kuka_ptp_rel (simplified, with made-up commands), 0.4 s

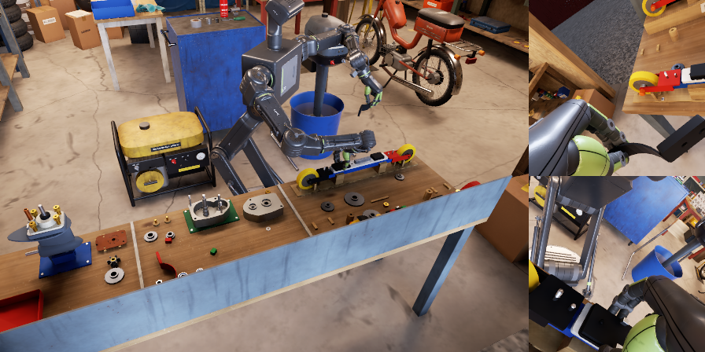R joints 64 30 -72 75 105 -95 -98, 434 -127 94, -2 1 -100, -78 63 2, 36, tips 16 20 124, 24 71 125, 8 71 124, -10 43 56, -22 41 51. L joints 100 66 -101 130 57 -70 71, 438 232 223, 0 -1 -100, -100 1 0, 0, tips 15 -42 125, 24 -53 126, 7 -54 125, -10 -43 56, -22 -41 51. Torso joints 440. Base. Camera 741 -1437 1089, -36 68 -64, 88 48 1

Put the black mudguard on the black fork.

R: PTP_REL {A1 0.29, A2 0.16, A3 0.31, A4 0.53, A5 0.19, A6 -0.38, A7 0.57}
R: GRIP(21.3)
R: SET_thumb({thumb_x -2.2, thumb_y -22.3, thumb_z 10.5})
R: SET_index({index_x 1.4, index_y 11.7, index_z 4.4})
R: SET_middle({middle_x 0.3, middle_y 11.0, middle_z 4.6})
